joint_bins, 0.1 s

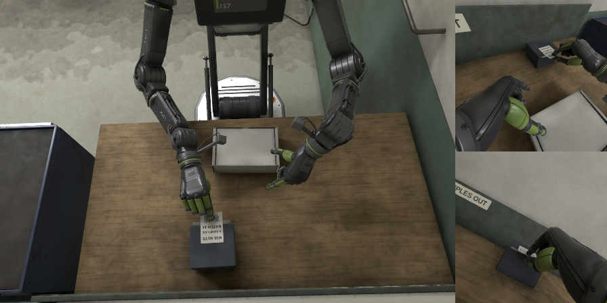R joints 39 18 -36 79 -11 -22 53, 711 -104 932, 73 26 -64, 65 4 76, 0, tips 15 41 124, 16 55 126, 6 43 73, -10 40 65, -21 39 59. L joints 53 20 -30 76 62 -79 33, 589 70 936, -28 -57 -77, -96 20 20, 62, tips 15 6 124, 15 -100 126, 7 -43 75, -10 -40 66, -22 -39 60. Torso joints 395. Base. Camera 888 -31 1774, -39 -3 -92, 2 100 -4

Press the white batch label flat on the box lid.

128 128 128 128 128 128 128 0 128 127 129 128 128 128 128 128 127 128 128 127 128 128 128 128 128 128 128 128 128 128 165 128 128 128 128 128 128 128 128 128 128 128 128 128 128 128 128 128 128 128
